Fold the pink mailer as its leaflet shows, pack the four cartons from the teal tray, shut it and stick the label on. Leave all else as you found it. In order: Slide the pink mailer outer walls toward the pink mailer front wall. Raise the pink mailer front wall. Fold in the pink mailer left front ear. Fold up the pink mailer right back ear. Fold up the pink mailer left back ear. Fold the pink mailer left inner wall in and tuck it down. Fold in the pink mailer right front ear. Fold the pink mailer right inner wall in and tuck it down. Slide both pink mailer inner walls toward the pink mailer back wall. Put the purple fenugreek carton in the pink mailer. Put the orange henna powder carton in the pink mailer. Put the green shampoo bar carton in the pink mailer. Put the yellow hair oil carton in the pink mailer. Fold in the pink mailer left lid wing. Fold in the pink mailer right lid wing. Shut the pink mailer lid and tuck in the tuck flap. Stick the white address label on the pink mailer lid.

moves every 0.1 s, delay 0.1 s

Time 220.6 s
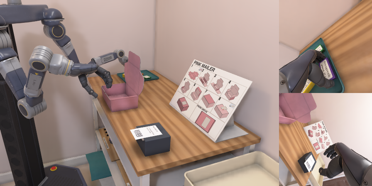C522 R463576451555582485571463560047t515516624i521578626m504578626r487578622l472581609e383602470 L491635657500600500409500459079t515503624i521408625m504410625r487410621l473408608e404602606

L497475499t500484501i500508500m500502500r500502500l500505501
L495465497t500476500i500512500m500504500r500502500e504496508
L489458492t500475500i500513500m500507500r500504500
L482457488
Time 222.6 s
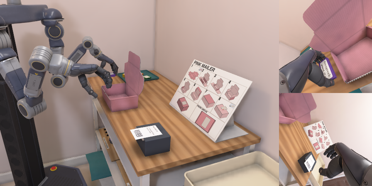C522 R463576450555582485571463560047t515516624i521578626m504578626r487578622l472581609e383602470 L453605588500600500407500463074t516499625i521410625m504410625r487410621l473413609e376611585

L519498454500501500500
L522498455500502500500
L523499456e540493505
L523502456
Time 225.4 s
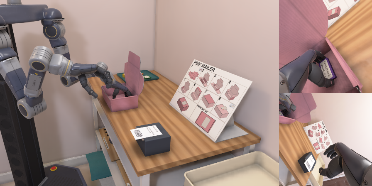C522 R463576450555582485571463560047t515516624i521578626m504578626r487578622l472581609e383602470 L474636551500600500406500465074t516499624i521410625m504410625r488410621l473413609e389610587

hold
Lt500483500i499510500m500505499r500503500
Lt500494500i500503500m500502500r500501500
Lt500501500i500499500m500499500r500499500l500499500
Lt500502500i500498500m500498500r500497500l500498500
Lt500502500i500497500m500496500r500496500l501499500
Lt500503500i500496500m500495500r500495500l500498500
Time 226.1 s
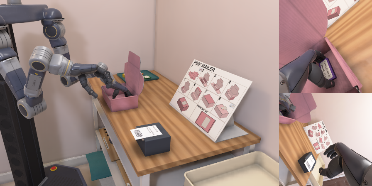C522 R463576450555582485571463560047t515516624i521578626m504578626r487578622l472581609e383602470 L474636551500600500406500465080t516502624i521408625m504408625r488407621l473411609e389610587

Lt500506500i500492500m500492500r500492500l499489495
Lt499504500
hold
Ll500499500
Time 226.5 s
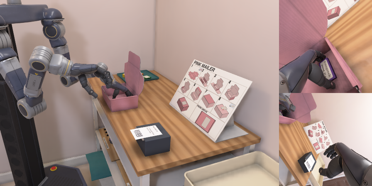C522 R463576450555582485571463560047t515516624i521578626m504578626r487578622l472581609e383602470 L474636551500600500406500465092t515507624i521400625m504400625r488400622l472401604e389610587

L499499501
L499494501l501501501
L499487501l500499499
L498474501
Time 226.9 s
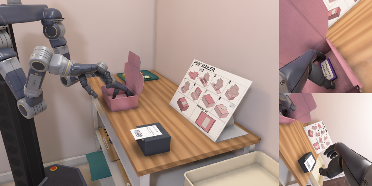C522 R463576450555582485571463560047t515516624i521578626m504578626r487578622l472581609e383602470 L474633551500600500406500465092t515507624i521400625m504400625r488400621l473401605e390609587

L496463503
L492456510
L488455518
L483461527e506499506
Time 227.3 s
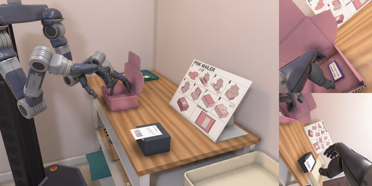C522 R463576450555582485571463560047t515516624i521578626m504578626r487578622l472581609e383602470 L471615555500600500406500465092t515507624i521400625m504400625r488400621l473403606e395608586

L479469535
L476480542500499501500
L474489546500497500500
L474496547500496500500
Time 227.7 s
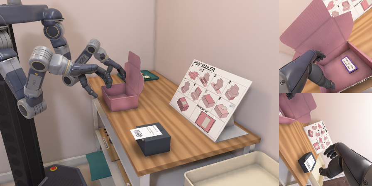C522 R463576450555582485571463560047t515516624i521578626m504578626r487578622l472581609e383602470 L461606573500600500407500463092t515507624i521400625m504400625r488400621l473403606e388610588

L475500548500496501500
L479501549501497501500
L482501550501497500500
L487501551500496500500
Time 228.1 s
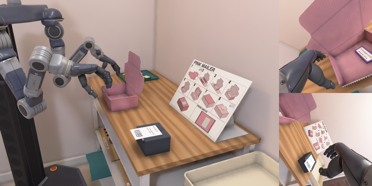C522 R463576450555582485571463560047t515516624i521578626m504578626r487578622l472581609e383602470 L453606592500600500409500459092t515507624i521400625m504400625r488400621l473403606e377611586

L493501552500496500500
L502501552501496500500
L509500552501496500500
L515500551500497500500
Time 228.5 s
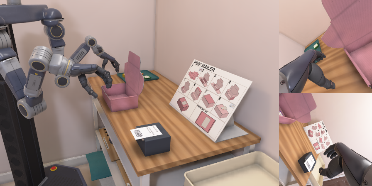C522 R463576450556582485571463560047t515516624i521578626m504578626r487578622l472581609e383602470 L453606617500600500411500454092t515507624i521400625m504400625r488400621l473403606e380611587

L519499549500497500500
L522499547501496499500
L523500547501496499500
L525500546501496500500e523489527
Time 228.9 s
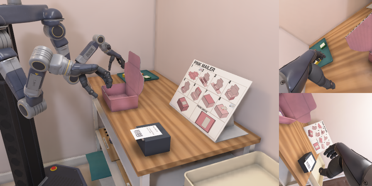C522 R463576451556582485571463560047t515516624i521578626m504578626r487578622l472581609e383602470 L463606639500600499414499449092t515507624i521400625m504400625r488400621l473403606e393608597

L526499545501496500500
L527500544501496499500
L528500544500496499500
L528500544501496499500
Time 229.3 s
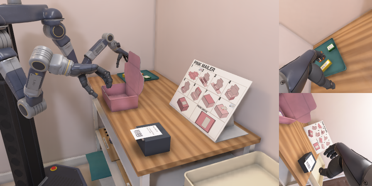C522 R463576451555582485571463560047t515516624i521578626m504578626r487578622l472581609e383602470 L475607659499600499417499444092t515507624i521400625m504400625r488400621l473403606e404601609

L528501543501496499500
L529502542501496499500
L529504542501497499500
L528508542501497500500
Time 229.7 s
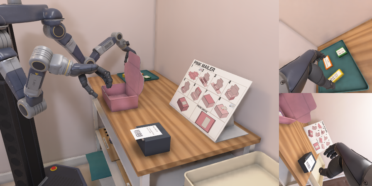C522 R463576451556582485571463560047t515516624i521578626m504578626r487578622l472581609e383602470 L488608678500600499420499440092t515507624i521400625m504400625r488399621l473403606e414590620

L526512539
L519516529
L512519518
L506514509
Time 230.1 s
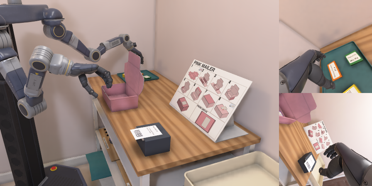C522 R463576451555582485571463560047t515516624i521578626m504578626r487578622l472581609e383602470 L497615692499600499421498439092t515507624i521400625m504400625r488399621l473403606e420579627

L502507503
hold
hold
hold
